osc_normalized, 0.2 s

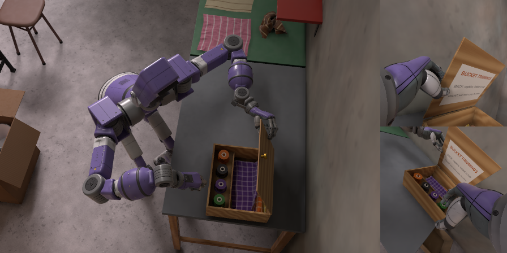R 524 -78 1001, 0 1 -100, 43 90 1, 49, tips 15 15 125, 24 79 125, 6 79 126, -10 40 66. L 552 304 1031, 78 -48 -40, -62 -56 -55, 14, tips 15 -32 124, 24 -61 126, 6 -61 125, -10 -40 66. Base. Camera 1015 -444 2583, -39 29 -87, 61 79 -1

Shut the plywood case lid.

[0.000, 0.000, 0.000, 0.000, 0.000, 0.000, -0.03, 0.000, 0.000, 0.000, 0.000, 0.000, 0.000, 0.000, 0.000, 0.000, 0.000, 0.000, 0.000, -0.046, -0.047, -0.029, 0.078, -0.053, -0.044, 0.71, 0.000, 0.000, 0.000, 0.000, 0.000, 0.000, 0.000, 0.000, 0.000, 0.000, 0.000, 0.000, 0.000, 0.000, 0.000]
